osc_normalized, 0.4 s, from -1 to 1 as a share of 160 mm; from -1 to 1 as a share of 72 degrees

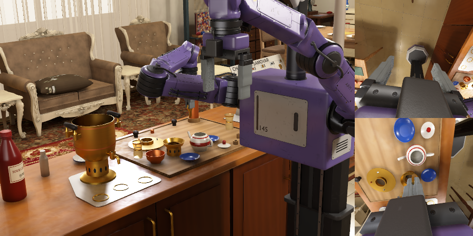R 21 -512 1133, 0 0 -100, -6 100 0, 5. L 560 169 1410, 0 0 -100, 0 -100 0, 94. Base. Camera 1373 908 1684, -64 -71 -29, -73 68 -3

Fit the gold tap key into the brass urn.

[0.534, 0.002, 0.261, 0.000, 0.000, -0.011, 0.90, 0.000, 0.000, 0.000, 0.000, 0.000, 0.000, -1.00, 0.000, 0.000, 0.000]
